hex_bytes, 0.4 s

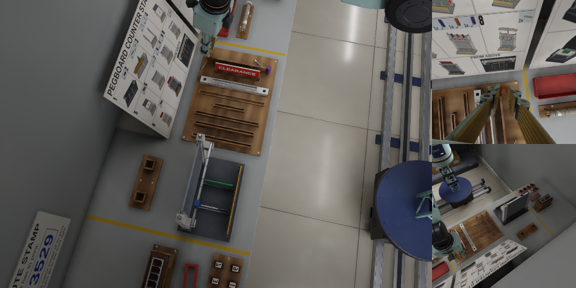R -26 1020 705, -10 99 5, 46 0 89, 23. Camera 1096, 0 95 32, 100 0 0

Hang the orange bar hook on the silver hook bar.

80680E8707FA81881DDE9
